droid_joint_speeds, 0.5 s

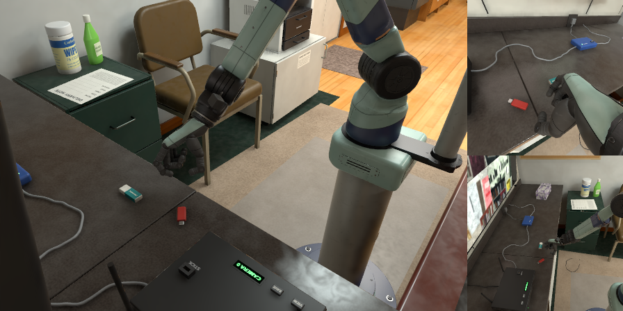R joints -45 34 10 112 118 15 -98, 271 502 57, -34 34 -88, 70 71 0, 20, tips 17 23 106, 17 72 107, 6 43 74, -10 41 66, -21 39 60. Camera -227 920 590, 51 -62 -59, -77 -64 0

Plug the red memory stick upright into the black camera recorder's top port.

[-0.23, 0.08, -0.16, -0.03, 0.29, 0.04, -0.18, 0.79, 0.000, 0.000, 0.000, 0.000, 0.000, 0.000, 0.000, 0.000, 0.000, 0.000, 0.000, 0.000, 0.000, 0.000, 0.000]
